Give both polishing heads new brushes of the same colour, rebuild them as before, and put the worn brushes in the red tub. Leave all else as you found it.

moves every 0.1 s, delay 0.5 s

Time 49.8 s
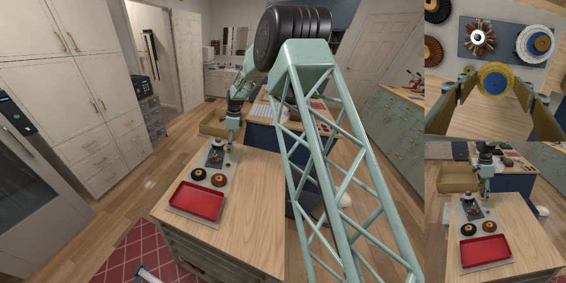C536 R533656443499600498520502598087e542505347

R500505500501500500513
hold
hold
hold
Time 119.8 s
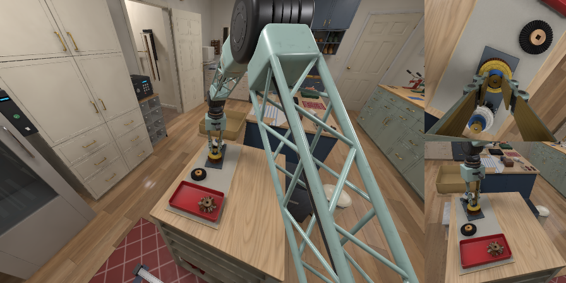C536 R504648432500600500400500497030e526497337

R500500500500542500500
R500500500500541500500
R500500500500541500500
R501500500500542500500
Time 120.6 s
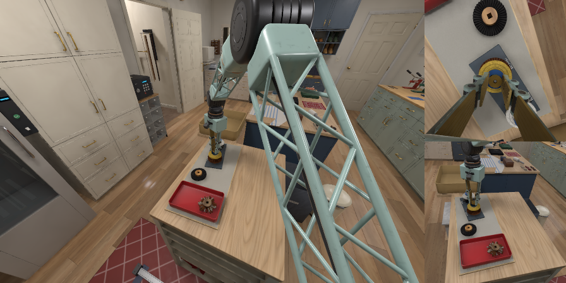C536 R504648432500600500452500588030e526497337

R501500499500542500500
R501500499500542500500
R501500499500542500500
R500500499500541500500
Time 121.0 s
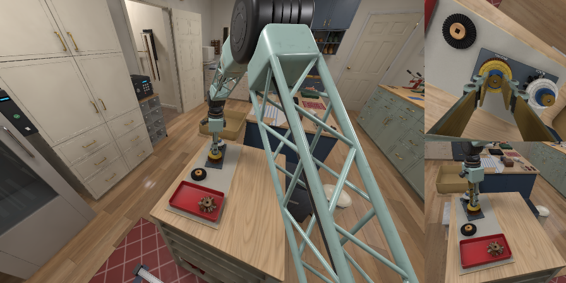C536 R504648432500600500513500599030e526497337

R500500499500542500500
R500500499500542500500
R500500499499542500500
R500500499499542500500
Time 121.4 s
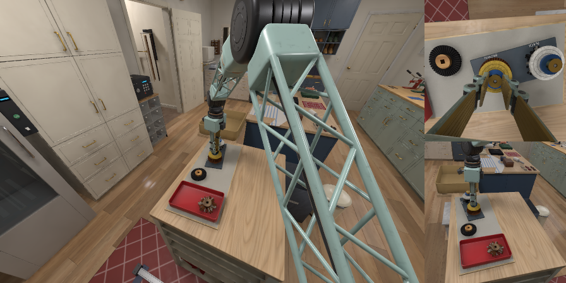C536 R504648432500600500568500573030e526497337

R500500499500542500500
R500500499500541500500
R500500499500541500500
R500500499499542501500
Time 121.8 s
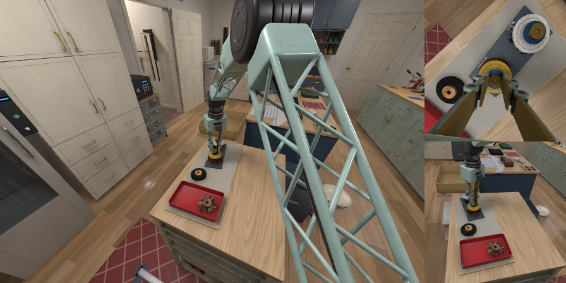C536 R504649432500600501598500519030e526497337

R500500499499542500500
R500500499500542500500
R500500499500542500500
R500500499500541500500
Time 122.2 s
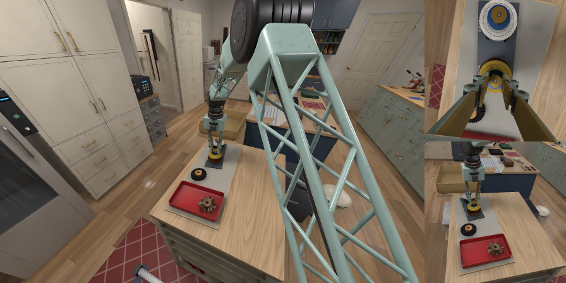C536 R504649432500600501594500466030e526497337

R500500499500542501500
R499500499500542500500
R500500500500542500500
R499500500500541500500
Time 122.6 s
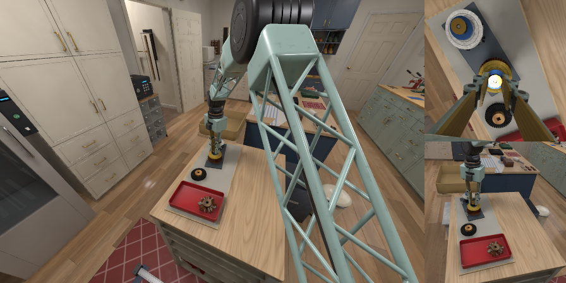C536 R504649432500600500556500417030e526497337

R500500500500542501500
R500500500500542501500
R500500500500542500500
R499500500500542500500
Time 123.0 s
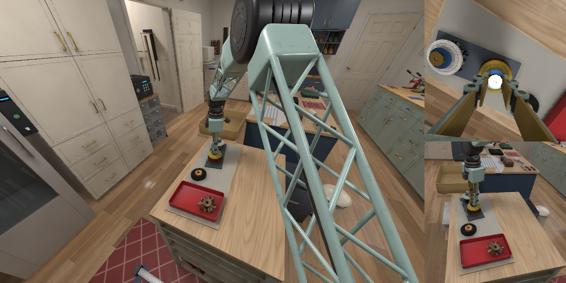C536 R504649432500600500489500401030e526497338

R500500500500536500510
R500500500500521500508
hold
hold
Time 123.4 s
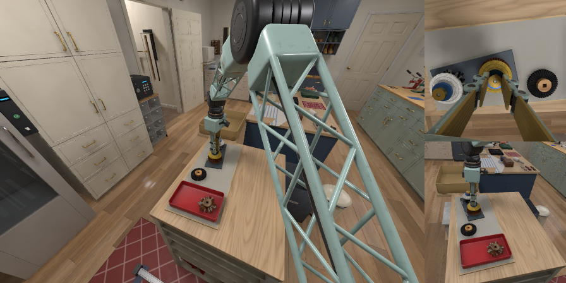C536 R504649432500600500433500426030e526497338

hold
hold
hold
hold
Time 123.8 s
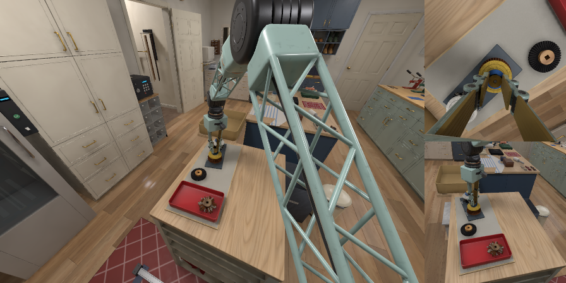C536 R504649432500600500408500460036e526497338

R500500500500483500500
R500500500500466500500
R500500500500459500500
R500500500500460500500
R500500500500460500500
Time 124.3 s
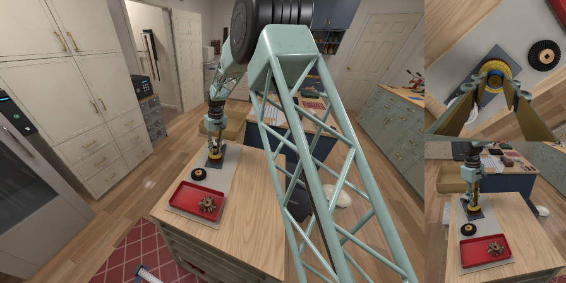C536 R504649432500600500409500459039e526497338

R500500500500459500500
R500499500500459500500
R500499500500459500500
R500500500500459500500
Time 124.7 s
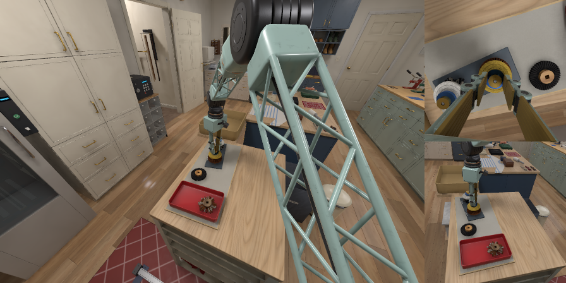C536 R504649432500600500443500418039e526497338

R500501500500459500500
R500500500500459500500
R500500500500460500500
R500500500500460500500
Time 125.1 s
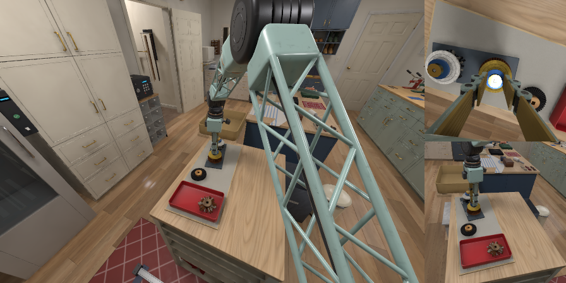C536 R504648432500600500500500400039e526497337

R500500500500460500500
R500500500500459500500
R500500500500459500500
R500500501500459500500
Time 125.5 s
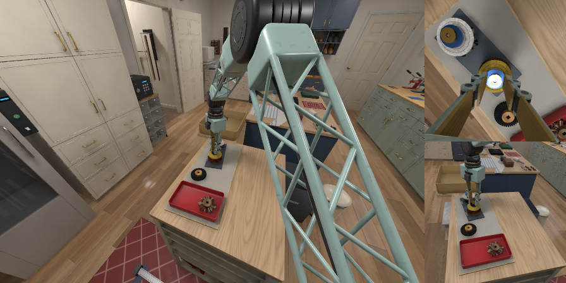C536 R504648432500600500558500418039e526497337

R500500500500459500500
R500500500500460500500
R500500500500460500500
R500500500500462500500
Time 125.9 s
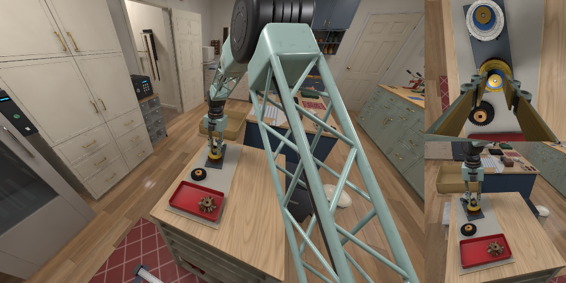C536 R504649432500600500594500466039e526497337

R500500500500476500500
hold
R500500500500499500500
R500500500500500500481
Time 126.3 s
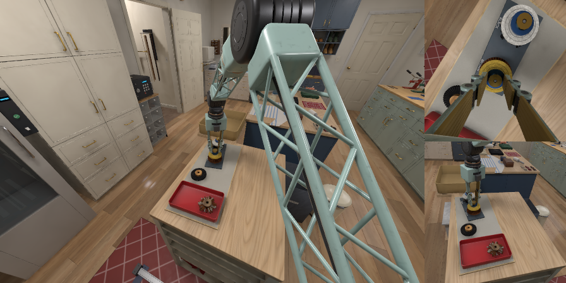C536 R504648432500600500597500525039e526497337

hold
hold
hold
hold
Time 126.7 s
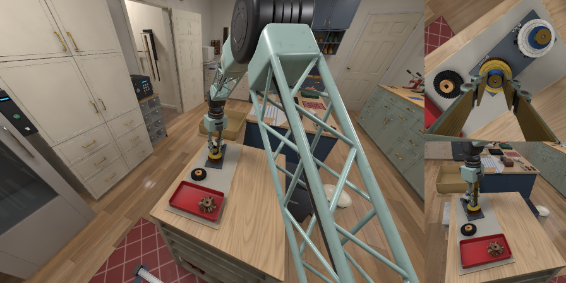C536 R504649432500600500589500546039e526497337

hold
hold
hold
R500500500500514500500
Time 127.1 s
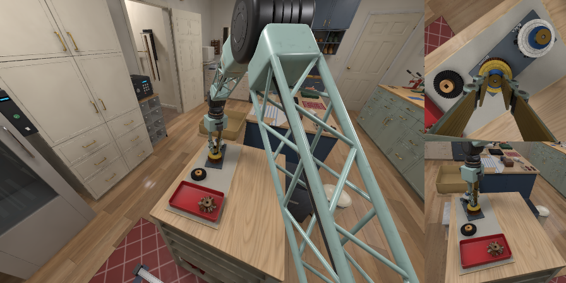C536 R504649432500600500589500546031e526497337

R500500500500529500500
R500500500500535500500
R500500500500534500500
R500500500500533500500
R500500500500534500500
R500500500500534500500
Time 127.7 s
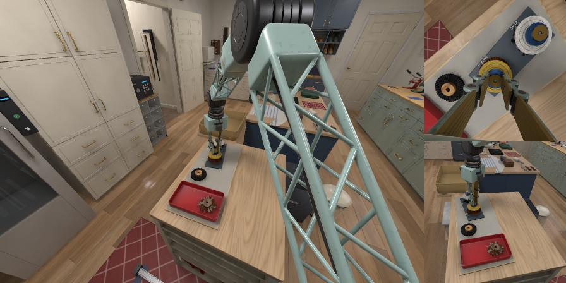C536 R504649432500600500596500526030e526497337

R500500500500533500500
R500500500500525500500
R500500500499516500500
R500500500499512500500
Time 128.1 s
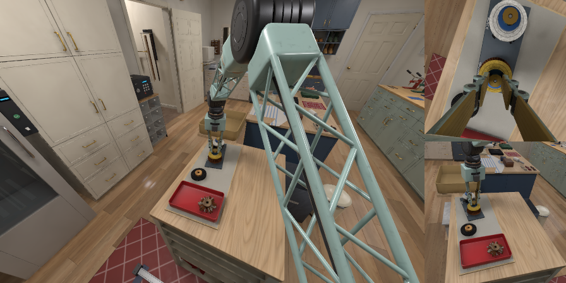C536 R504649432500600500597500476030e526497337

R500500500500511500500
R500500500500511499500
R500500500500511499500
R500500500500510500500
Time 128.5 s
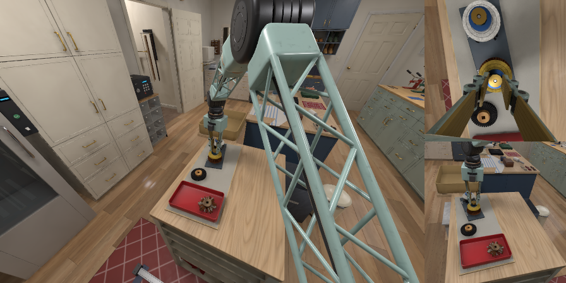C536 R504649432500600500583500444030e526497337

R500500500500507500500
R500500500500506500500
R500500500500506500500
R500500500500507500500
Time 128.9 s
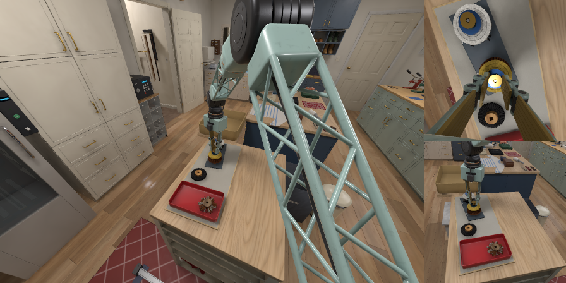C536 R504649432500600500572500431030e526497337

R500500500500507500500
R500500500500507500500
R500500500500507500500
R500500500500507500500
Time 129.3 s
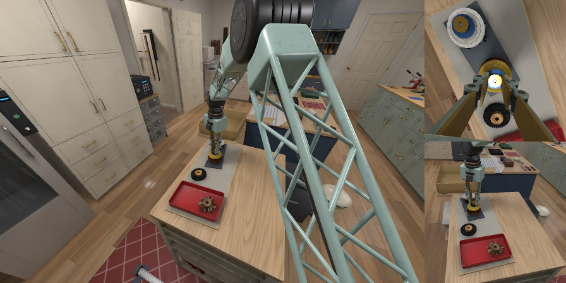C536 R504649432500600500563500423030e526497337

R500500500500507500500
R500500500500507500500
R500500500500509500500
R500500500500513500500
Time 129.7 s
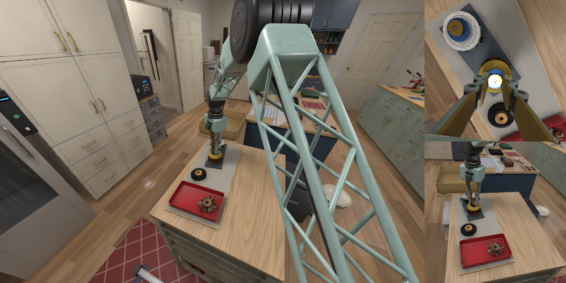C536 R504649432500600500556500417030e526497337

R500500500500517500500
R500500500500515500500
R500500500500496500500
hold
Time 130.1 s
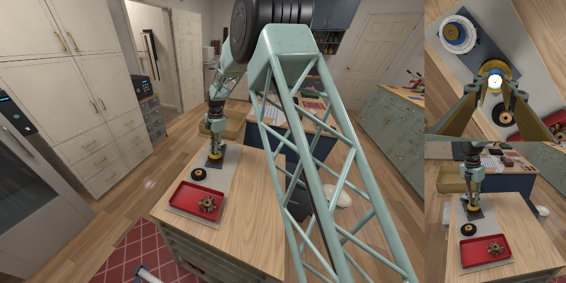C536 R504649432500600500549500413030e526497337

hold
hold
hold
R500500500500504500500
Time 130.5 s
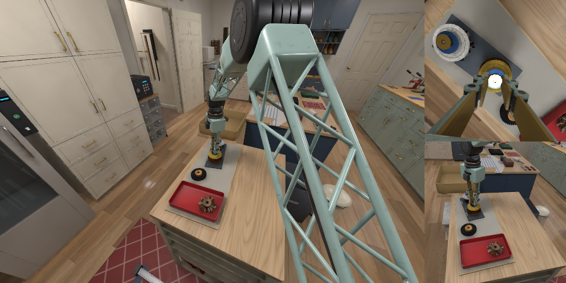C536 R504649432500600500537500407030e526497337

R500500500500508500500
R500500500500511500500
R500500500500511500500
R500500500500508500500
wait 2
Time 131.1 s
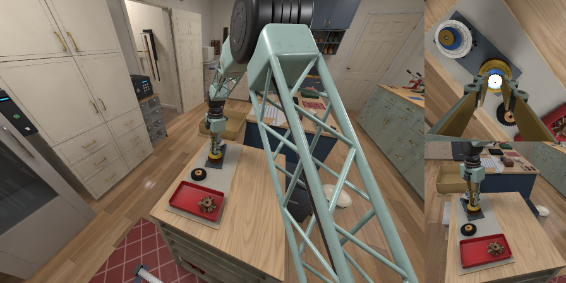C536 R504649432500600500539500408029e526497337

R500500500500502500514
hold
hold
hold
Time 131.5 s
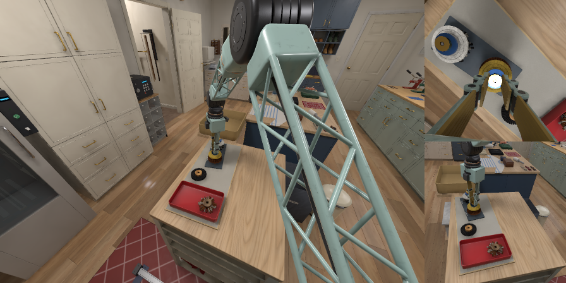C536 R504649432500600500529500404029e526497337

hold
hold
R501489500
R501478501499502501500
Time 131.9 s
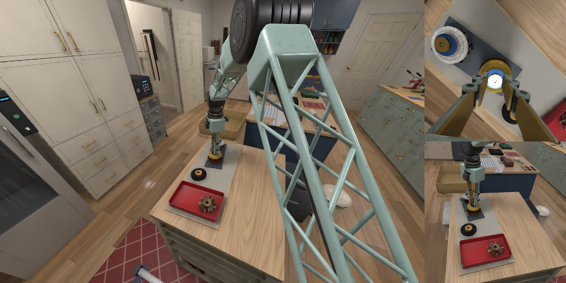C536 R504649432500600500528500404044e526497337

R502474507499511501500
R503482517500521500500
R505491524500529500500
R506497528500534500500
R506502530500536500500
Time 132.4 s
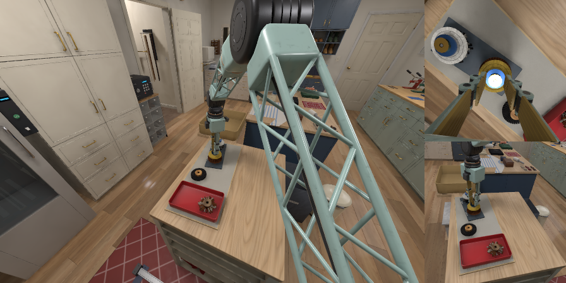C536 R504646432500600500527500404044e526495336

R505504530500537500500
R506504530501537500500
R507505531501536500500
R506504530501536500500
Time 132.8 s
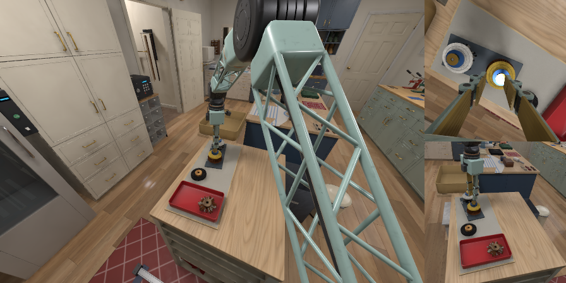C536 R506638440500600500494500400044e528499340

R506505529501536499500
R505504527501533499500
R504503523501528500500
R503502513502516500500
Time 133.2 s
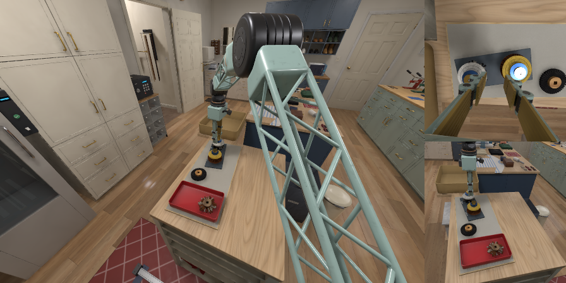C536 R508640451500600499448499415044e529506346

R501501505502505500500
R500500500
hold
hold
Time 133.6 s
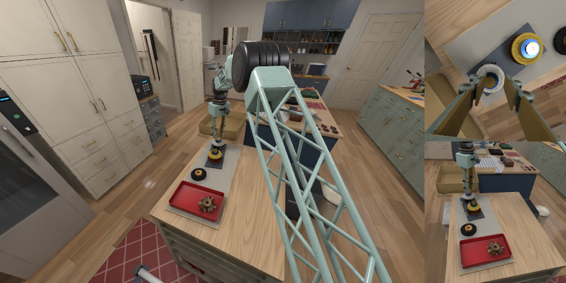C536 R510641464500600498410499457044e530520356

hold
R499508500
R499516500
R499518500
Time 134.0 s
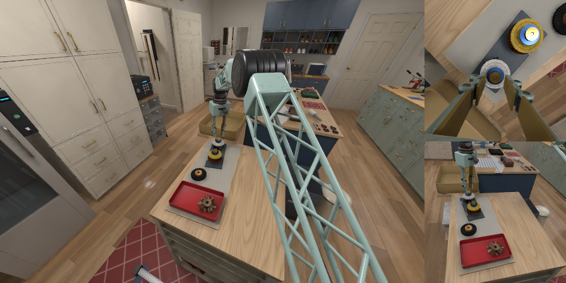C536 R511642467500600499406499465044e530521356

R500513500
R500506500
R500504500
hold
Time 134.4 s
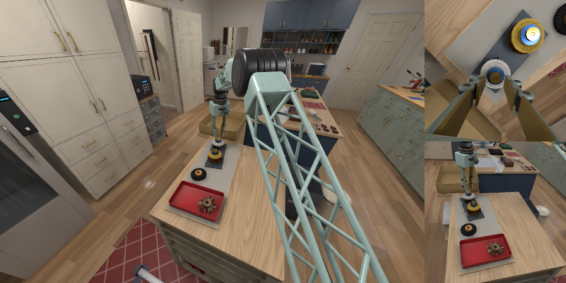C536 R511642467500600500406500465044e530521356

R500500499500500500476
hold
hold
hold
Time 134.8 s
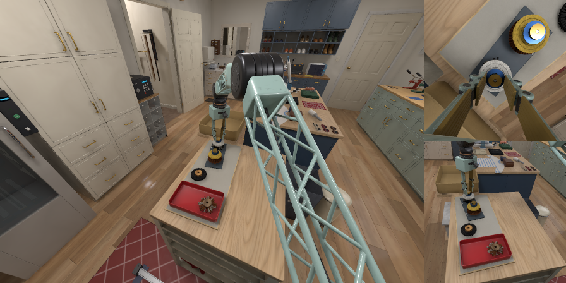C536 R511648467500600500406500465044e530523358

hold
hold
hold
hold
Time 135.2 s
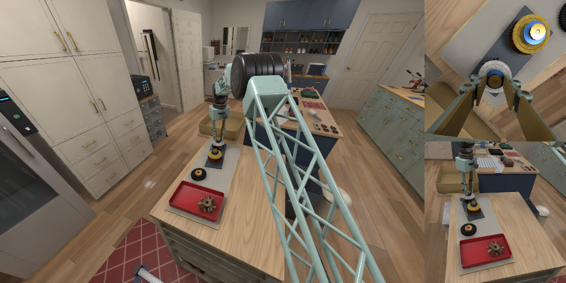C536 R511649466500600500406500465030e530523357

R500500500500482500500
R500500500500465500500
R500500500500458500500
R499500500500458500500
R499500500500457500500
R499500500501458500500
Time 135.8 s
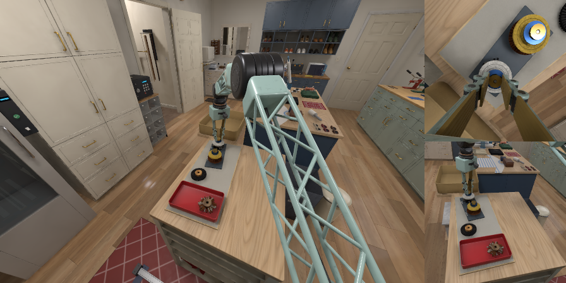C536 R511649466500600500407500463030e530523357

R499500500501458500500
R499500500500458500500
R500500500499458500500
R500500500500458500500
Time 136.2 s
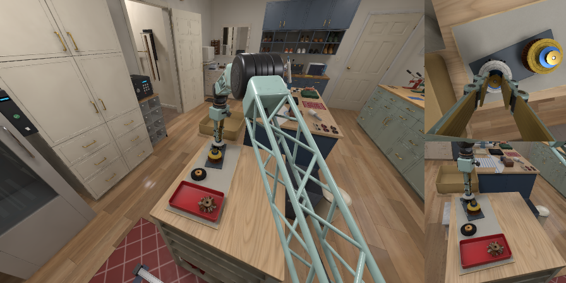C536 R511649466500600500446500416030e529523358

R500500500500459500500
R499500500500459500500
R499500500499458500500
R500500500500458500500
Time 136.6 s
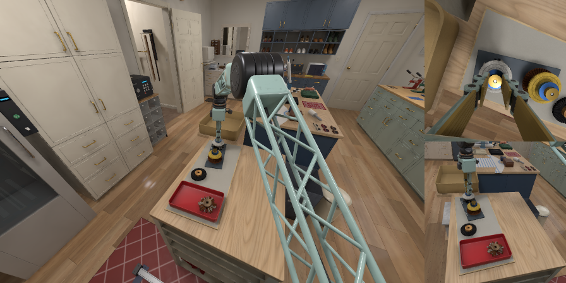C536 R511649467500600500498500400029e529523357

R500500500500458500500
R500500500500458500500
R500500500500458500500
R500500500500458500500
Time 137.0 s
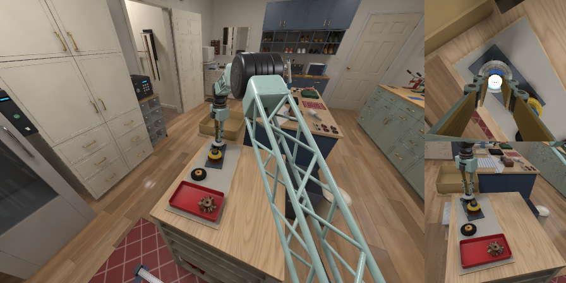C536 R511649467500600500563500422029e529523357

R500500500500458500500
R500500500500458500500
R500500500500458500500
R500500500500459500500
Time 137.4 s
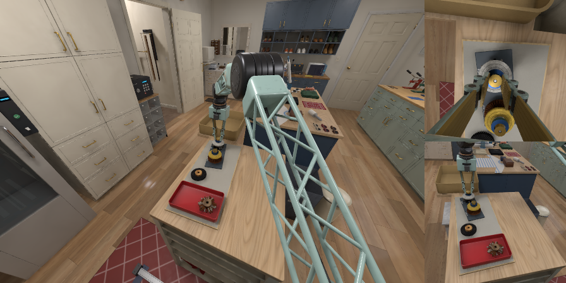C536 R511649467500600500596500474029e530523357

R500500500500459500500
R500500500500458500500
R500500500500458500500
R500500500500458500500
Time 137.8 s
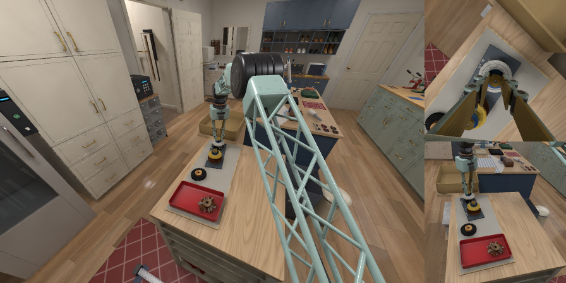C536 R511649467500600500596500528028e530523357

R500500500500458500500
R500500500500458500500
R500500500500459500500
R500500500500459500500
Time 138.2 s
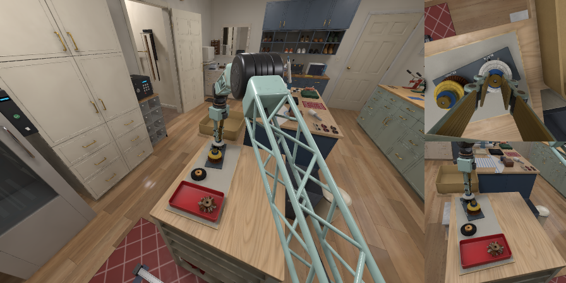C536 R511649467500600500556500583028e530523357

R500500500500458500500
R500500500500458500500
R500500500500458500500
R500500500500458500500
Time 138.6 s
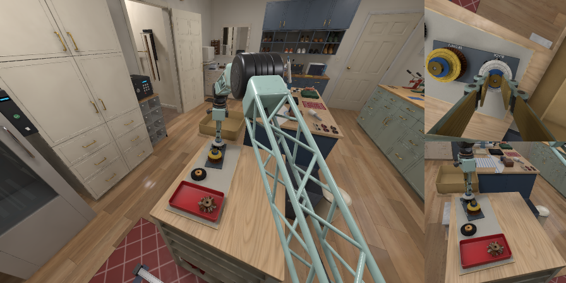C536 R511648467500600500496500600028e530523357

R500500500500458500500
R500500500500459500500
R500500500500458500500
R500500500500463500510
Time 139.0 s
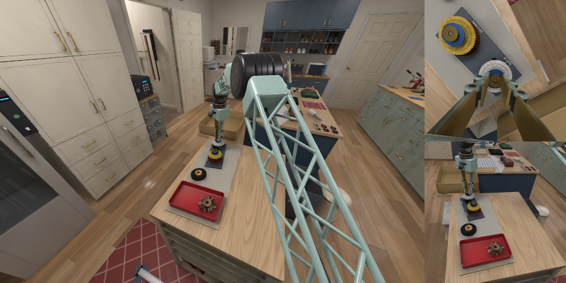C536 R511648467500600500439500579028e529523358

R500500500500479500500
hold
hold
R500500500500500500500
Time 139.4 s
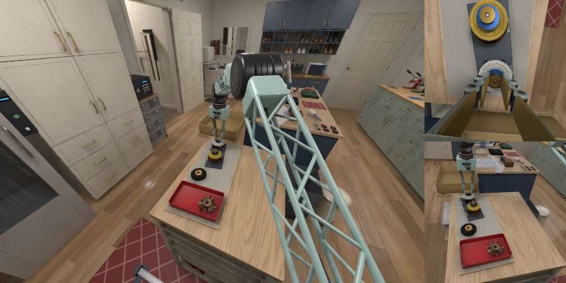C536 R511648467500600500404500529028e529523357

hold
hold
R500499500500518500500
R500499500500535500500
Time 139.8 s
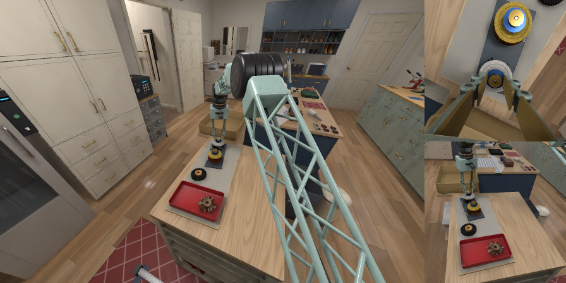C536 R511648467500600500400500502039e529523357

R500500500500542500500
R500501500500542500500
R500500500500542500500
R500500500500542500500
R500500500500542500500
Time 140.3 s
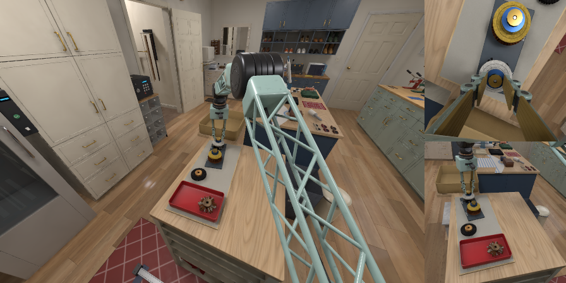C536 R511648467500600500402500519039e529523357

R500500500500541500500
R500500500500541500500
R500500500500542500500
R500500500500542500500
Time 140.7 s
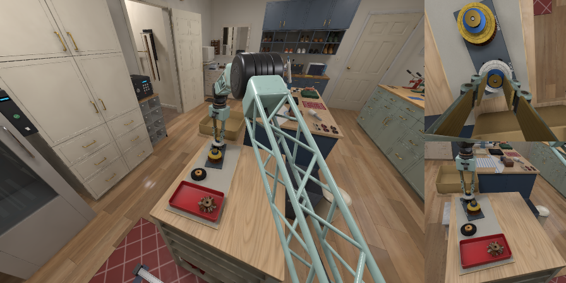C536 R511648467500600500432500573039e529523357

R500500500500542500500
R500500500500541500500
R500500500500542500500
R500500500500542500500
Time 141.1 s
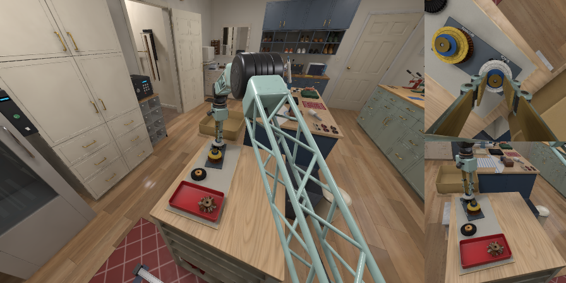C536 R511648467500600500487500599039e529523357

R500500500500541500500
R500500500500541500500
R500500500500542500500
R500500500500542500500
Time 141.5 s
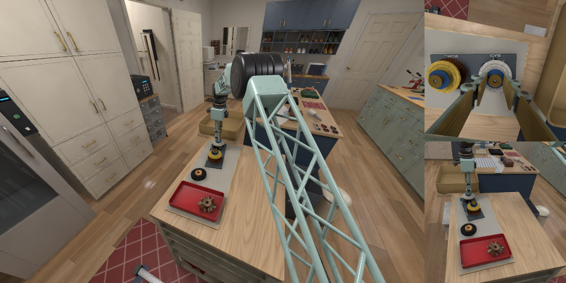C536 R511648467500600500541500591039e529523357

R500500500500542500500
R500500500500541500500
R500500500500541500500
R500500500500542500500
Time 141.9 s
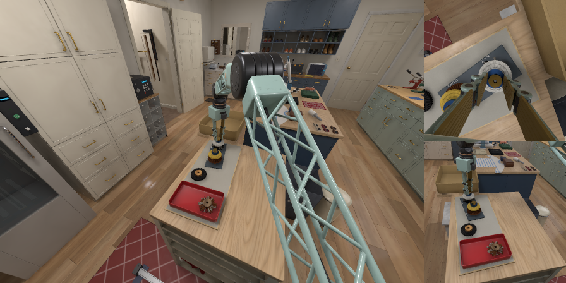C536 R511648467500600500590500544039e529523357

R500500500500542500500
R500500500500542500500
R500500500500542500500
R500500499500541500500
